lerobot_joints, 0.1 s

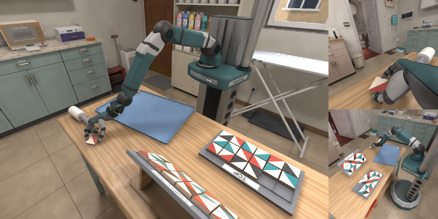R joints 3 65 81 -22 60, 806 -7 16, 53 49 -69, 68 -74 0, 27, tips 15 17 124, 16 75 125, 6 44 71. Torso joints 630. Base. Camera 853 616 554, -48 -66 -58, -80 60 -1
{"j1.pos": 3.4, "j2.pos": 65.1, "j3.pos": 80.8, "j4.pos": -22.2, "j5.pos": 60.3, "grip.pos": 28, "thumb_x.pos": 15.4, "thumb_y.pos": 17.3, "thumb_z.pos": 124.2, "index_x.pos": 15.6, "index_y.pos": 74.7, "index_z.pos": 125.2, "middle_x.pos": 6.4, "middle_y.pos": 43.7, "middle_z.pos": 71.1, "t1.pos": 630.0, "forward.pos": 0.0, "left.pos": 0.0, "turn_left.pos": 0.0}

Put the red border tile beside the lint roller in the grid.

{"j1.pos": 3.3, "j2.pos": 64.5, "j3.pos": 79.0, "j4.pos": -16.8, "j5.pos": 55.8, "grip.pos": 13, "thumb_x.pos": 15.3, "thumb_y.pos": 22.2, "thumb_z.pos": 123.7, "index_x.pos": 15.7, "index_y.pos": 70.2, "index_z.pos": 124.7, "middle_x.pos": 6.3, "middle_y.pos": 43.7, "middle_z.pos": 68.1, "t1.pos": 630.0, "forward.pos": 0.0, "left.pos": 0.0, "turn_left.pos": 0.0}
